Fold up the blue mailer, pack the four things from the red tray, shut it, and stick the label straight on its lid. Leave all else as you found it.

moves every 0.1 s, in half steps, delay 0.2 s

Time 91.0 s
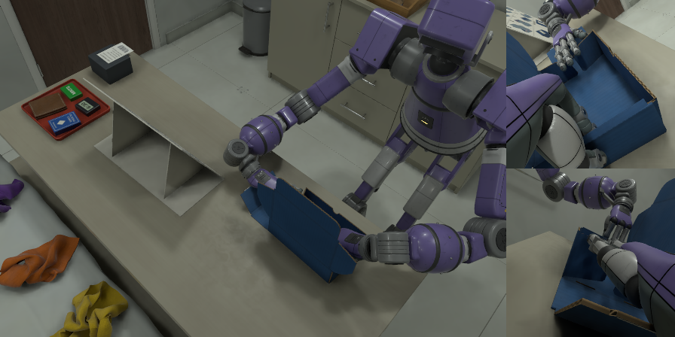C551 R532783446547583471550448431029t556604574i527642598m504654601r481643600e547753524 L568770396499600500571501430003t515475623i520457623m504457623r488454619e652739393

R486446498488500519500r501502498
R502442486486500517500i499505496r503505495 L505516494500500498500
R533444472489500507500i498508493r503505495 L503518494
R559448460496500498500i498507493
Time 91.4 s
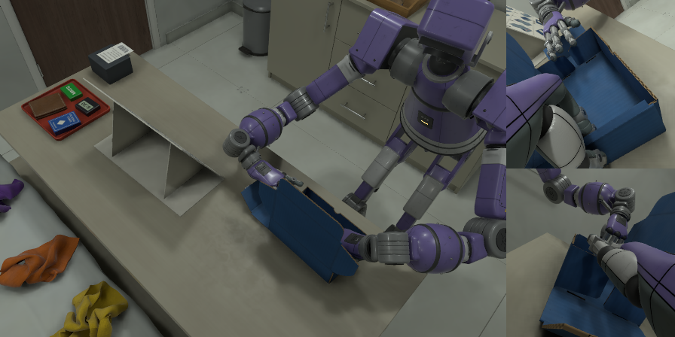C551 R532771445538585465555448434027t556604574i529637604m504654601r481643600e546752527 L568770396499600500571500429004t515476623i520458623m505457623r488455619e652739393

R574454454503500490500
R578462452506500487500i499502497
R580462453506500485500
R580462453506500485500
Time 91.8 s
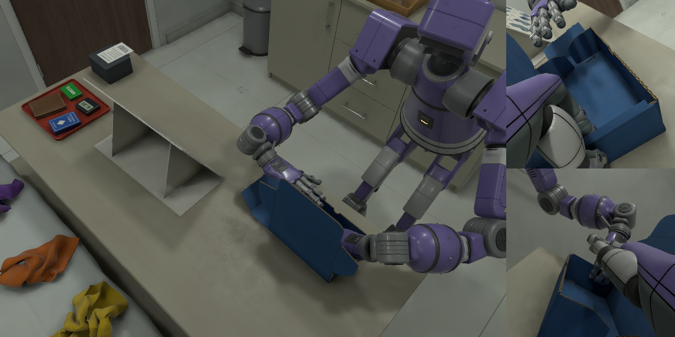C551 R548762435544584467551446433030t556604574i527642598m504654601r482644598e549755524 L568770396499600500571500429003t515476623i520458623m505457622r488455619e652739393

R578462452504500484500i500501499
R554474466503502488500
R522490486
hold
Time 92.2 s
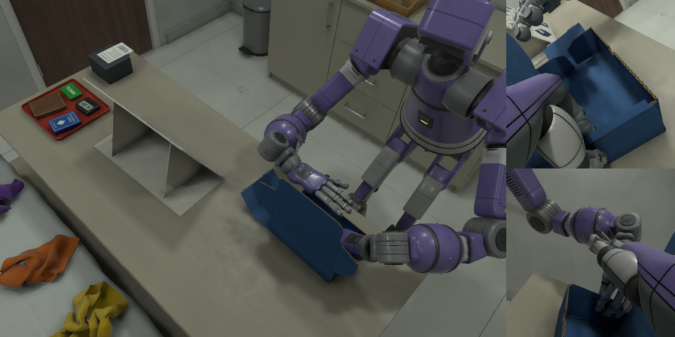C551 R562754428551580469546444431030t556604574i527644597m504654601r482644598e553757518 L568770396499600500571500429003t515476623i520458623m505457622r488455619e652739393

hold
hold
Lt501480494i499510494m501510494
R498502498
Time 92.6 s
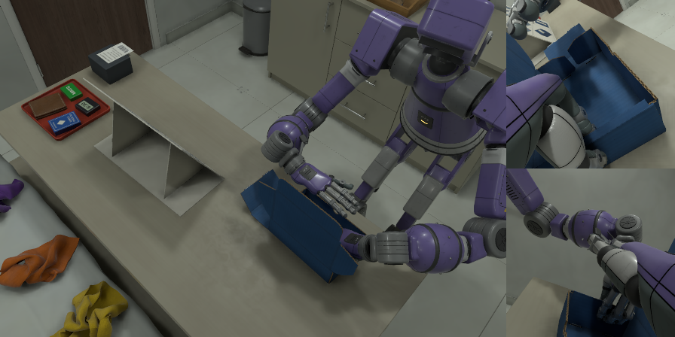C551 R562754428551580469546444431030t556604574i527644597m504654601r482644598e553757518 L568770396499600500571500429003t515476623i520458623m505457622r488455619e652739393

R498504498
Lt501480495i499508496m501509495
R498502498
hold
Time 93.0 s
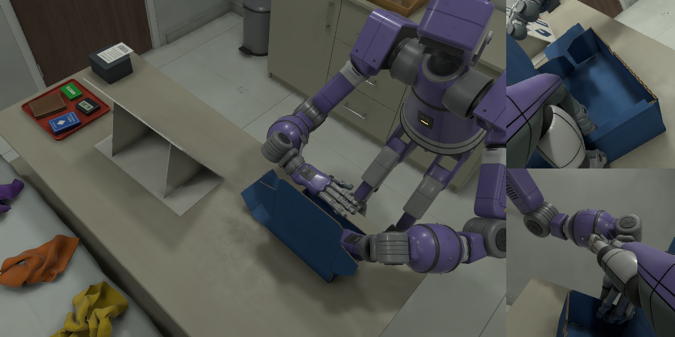C551 R562755428551580469546444431030t556604574i527644597m504654601r482644598e553757518 L568771396499600500571500429003t515476623i520458622m504457623r488455619e652739393

Li499511495m501509494
Ri500497503
Rt503496504i499475518m500487512r500497504
Rt502486514i496424516m500439526r502462522 Li499508496m501509494
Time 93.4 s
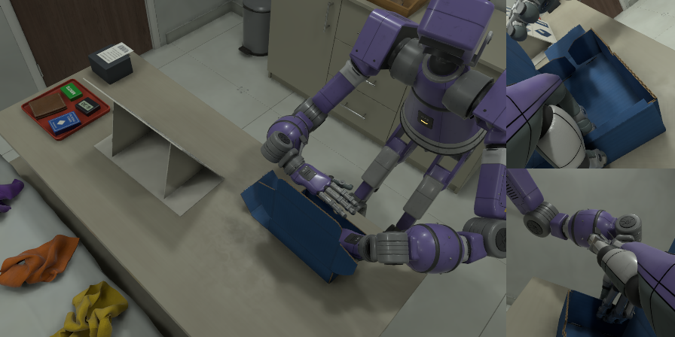C551 R562755428551580469546444431030t556604574i527643597m504654601r482644598e553757518 L568770396499600500571500429003t515476623i520458623m505457623r488455619e652739393

Rt495475521i494405479m501397498r506411511
Rt480469521i496433450m501406454r507401465
Rt479478513i498476453m497452439r505438439 Li499510495
Rt486486508m499490462
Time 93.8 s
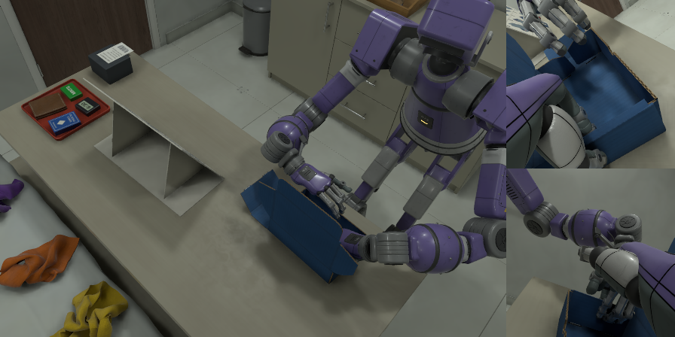C551 R562755428551580469546444431000t549580596i521544586m505549603r488554607e553757518 L568771396499600500571500429004t515476623i520457623m505457623r488455619e652739393

Rt494495502i500499493m501500488
Rt499496501i500500498m500500497r500501495 Li499507496
R507504491t499498500
R531510471500498500500t499498500 Li499509495
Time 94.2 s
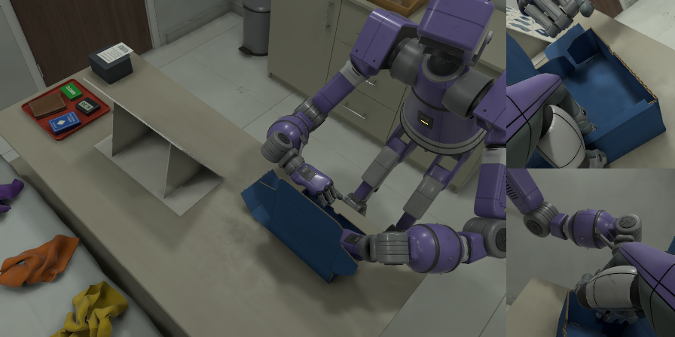C551 R562755428551580469546444431000t535567602i521542564m505540565r490537560e553757518 L568771396499600500571500429003t515476623i520458623m505457623r488455619e652739393

R553514454t500499499 Li500513493
R564516447t500500499
R564518447 Lt501480495i499509496
R564520447 Li499507497
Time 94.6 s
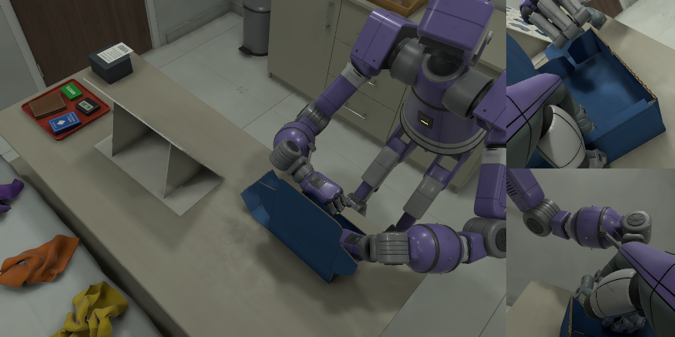C551 R573758418551580469547444431000t535565602i521542564m505540564r490538559e557759513 L568771396499600500571500429003t515476623i520458622m505458622r488455619e652739393

R560526448t499500500e515504474
R549542455e499498488
R532554467e494496495
R514548483e500500502
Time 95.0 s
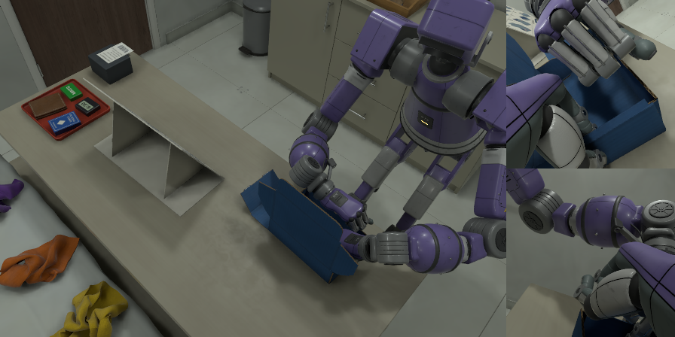C551 R584763410551580470547444431000t535565602i521542564m505540564r490538559e560760507 L568771396499600500571500429003t515476623i521458623m505457622r488455619e652739393

R505534494
hold
hold
Rm501500500
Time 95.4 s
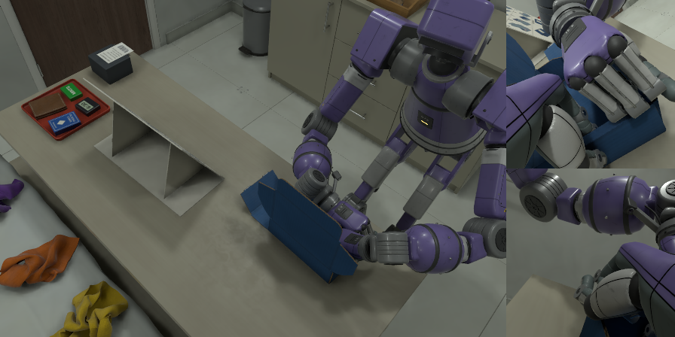C551 R586769408551580469546444432000t535565602i521542564m505540564r490538559e561760507 L568771396499600500571500429003t515476623i521458623m505457622r488455619e652739393

hold
R500514500 Lt500483496i499505498m501508495r500500501
R500520498 Lt500486497m501507496
R500528498r500499500 Lt500489498i499504498
R500534500 L505520494t500490498i499503499m501506497
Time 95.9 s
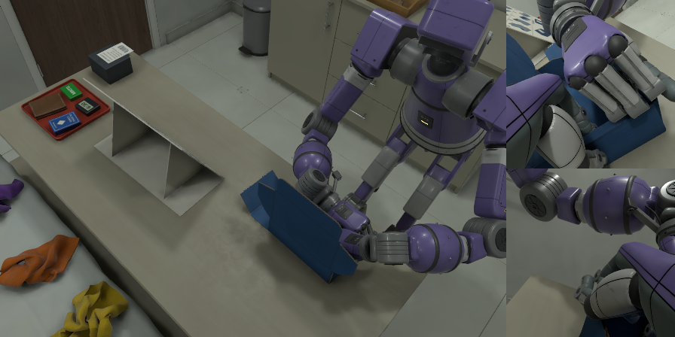C551 R586769407551580468546443432000t535565602i521542564m506540564r490538559e561760507 L568771396499600500571500429004t515476623i521457623m504457622r488455620e652739393

R500538500 L505522494t500491499m501505498
R500540498t499500501 L505520494m501504498
R500540498m499499500 Lt501492498m501504498
Lt501492498
